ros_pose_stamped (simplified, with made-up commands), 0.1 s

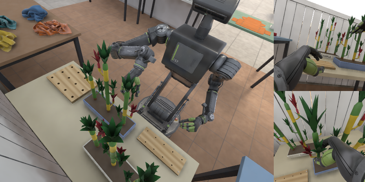R 480 -75 321, 32 55 -77, 87 -49 1, 28, tips 15 25 125, 24 68 125, 6 68 125, -10 41 64, -22 40 58. L 269 213 74, 57 -74 -35, -76 -32 -56, 28, tips 14 -25 125, 24 -68 125, 6 -69 125, -10 -41 66, -21 -40 59. Base. Camera 813 142 872, -53 -31 -79, -64 76 13
right_pose: {position: {x: 0.4797, y: -0.0753, z: 0.3208}, orientation: {x: -0.814, y: -0.474, z: -0.292, w: 0.167}}
right_gripper: {position: 0.0279}
right_thumb: {thumb_x: 0.0150, thumb_y: 0.0254, thumb_z: 0.1247}
right_index: {index_x: 0.0240, index_y: 0.0683, index_z: 0.1254}
right_middle: {middle_x: 0.0058, middle_y: 0.0683, middle_z: 0.1253}
right_ring: {ring_x: -0.0102, ring_y: 0.0410, ring_z: 0.0643}
right_little: {little_x: -0.0215, little_y: 0.0395, little_z: 0.0575}
left_pose: {position: {x: 0.2692, y: 0.2134, z: 0.0741}, orientation: {x: 0.584, y: -0.577, z: 0.566, w: 0.079}}
left_gripper: {position: 0.0283}
left_thumb: {thumb_x: 0.0145, thumb_y: -0.0251, thumb_z: 0.1246}
left_index: {index_x: 0.0241, index_y: -0.0681, index_z: 0.1249}
left_middle: {middle_x: 0.0061, middle_y: -0.0686, middle_z: 0.1252}
left_ring: {ring_x: -0.0098, ring_y: -0.0406, ring_z: 0.0663}
left_little: {little_x: -0.0215, little_y: -0.0395, little_z: 0.0593}
base: {forward: 0.0000, left: 0.0000, turn_left: 0.000}

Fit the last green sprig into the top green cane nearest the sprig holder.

right_pose: {position: {x: 0.4707, y: -0.0902, z: 0.3266}, orientation: {x: -0.814, y: -0.474, z: -0.292, w: 0.167}}
right_gripper: {position: 0.0278}
right_thumb: {thumb_x: 0.0148, thumb_y: 0.0256, thumb_z: 0.1247}
right_index: {index_x: 0.0240, index_y: 0.0688, index_z: 0.1254}
right_ring: {ring_x: -0.0102, ring_y: 0.0410, ring_z: 0.0659}
right_little: {little_x: -0.0218, little_y: 0.0396, little_z: 0.0589}
left_pose: {position: {x: 0.2692, y: 0.2133, z: 0.0742}, orientation: {x: 0.584, y: -0.576, z: 0.566, w: 0.079}}
left_gripper: {position: 0.0284}
left_thumb: {thumb_x: 0.0145, thumb_y: -0.0246, thumb_z: 0.1242}
left_index: {index_x: 0.0241, index_y: -0.0685, index_z: 0.1249}
left_middle: {middle_x: 0.0062, middle_y: -0.0694, middle_z: 0.1252}
left_ring: {ring_x: -0.0098, ring_y: -0.0406, ring_z: 0.0659}
left_little: {little_x: -0.0213, little_y: -0.0395, little_z: 0.0590}
base: {forward: 0.0001, left: -0.0001, turn_left: 0.000}
